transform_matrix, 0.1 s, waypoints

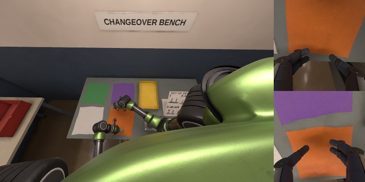R 394 26 78, 0 0 -100, -44 -90 1, 54, tips 0 -36 145, 12 35 146, -12 35 147. L 219 116 78, 0 1 -100, -45 -89 -1, 51, tips 0 34 145, 12 -34 146, -12 -34 146. Base. Head -22 62. Camera 91 -23 957, 43 -18 -88, -37 -93 0
right matrix: 0.897 -0.441 -0.005 0.394 -0.441 -0.897 -0.003 0.026 -0.003 0.005 -1.000 0.078; gripper: 0.054; thumb: 0.000 -0.036 0.145; index: 0.012 0.035 0.146; middle: -0.012 0.035 0.147
left matrix: 0.894 -0.448 0.005 0.219 -0.448 -0.894 0.006 0.116 0.001 -0.008 -1.000 0.078; gripper: 0.051; thumb: 0.000 0.034 0.145; index: 0.012 -0.034 0.146; middle: -0.012 -0.034 0.146
base: 0.000 0.000 0.000
head: -0.383 1.083

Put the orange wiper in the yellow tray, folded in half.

right matrix: 0.900 -0.436 -0.003 0.395 -0.436 -0.900 0.000 0.027 -0.002 0.002 -1.000 0.077; middle: -0.012 0.034 0.146
left matrix: 0.896 -0.444 -0.001 0.217 -0.444 -0.896 0.001 0.115 -0.001 0.000 -1.000 0.078; gripper: 0.053; thumb: 0.000 0.036 0.145; index: 0.012 -0.035 0.147; middle: -0.012 -0.035 0.147
head: -0.386 1.082
